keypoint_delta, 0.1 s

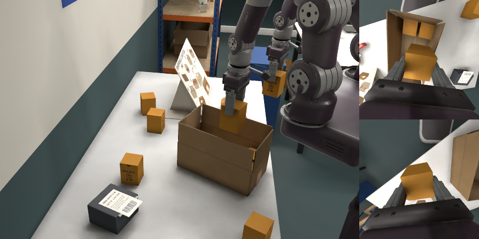R 396 569 1331, 0 100 1, -55 1 -83, 65. L 198 572 1063, 0 100 0, -54 0 -84, 65. Base. Camera 1630, 1 51 86, 100 -3 0

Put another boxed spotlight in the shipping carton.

R499500501496500494505500507 L499511502503500507495500493 B500500500
